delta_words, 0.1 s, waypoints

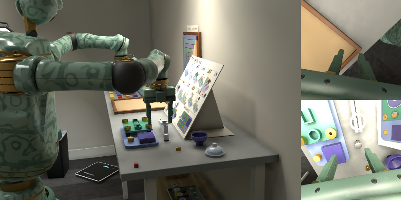R 16 334 1123, -1 100 0, 99 1 16, 63. L -144 284 1534, 1 100 0, -80 1 -61, 34. Base. Camera 414, -1 22 97, 100 5 0

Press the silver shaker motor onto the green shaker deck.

R right 24 down 10 away 7 tipright 1 L right 0 tipaway 0 B500500500
